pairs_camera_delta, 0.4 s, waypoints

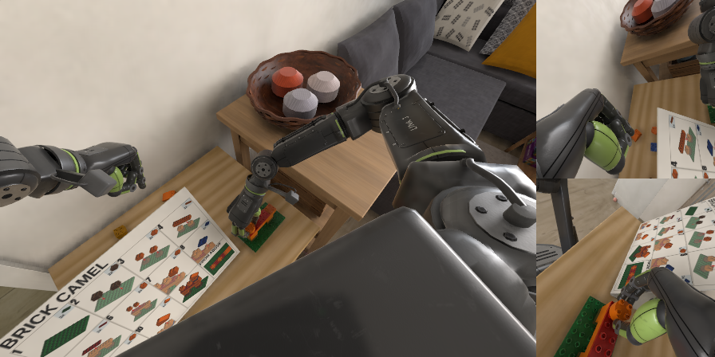R -58 148 649, 3 55 83, -66 63 -40, 24, tips 15 26 124, 24 66 125, 7 65 125, -10 43 56, -22 41 51. L -267 12 444, 0 53 85, -17 83 -53, 0, tips 21 -44 81, 17 -47 124, 6 -44 75, -10 -40 66, -22 -38 60. Base. Head -26 58. Camera 1423, 0 -53 -85

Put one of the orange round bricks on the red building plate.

R: position x=+0 y=+3 z=+5 rotation rx=+0.0 ry=-0.1 rz=+0.1 grip=-14 thumb thumb_x=+4 thumb_y=+24 thumb_z=-8 index index_x=-3 index_y=-14 index_z=-5 middle middle_x=-1 middle_y=-10 middle_z=-4 ring ring_x=+0 ring_y=-1 ring_z=+0 little little_x=+0 little_y=+0 little_z=+0 | L: position x=+0 y=+0 z=+0 thumb thumb_x=+0 thumb_y=+0 thumb_z=-1 index index_x=-1 index_y=-1 index_z=+1 middle middle_x=+0 middle_y=+0 middle_z=+0 ring ring_x=+0 ring_y=+0 ring_z=+0 little little_x=+0 little_y=+0 little_z=+0 | base forward=+0 left=+0 turn_left=+0.0
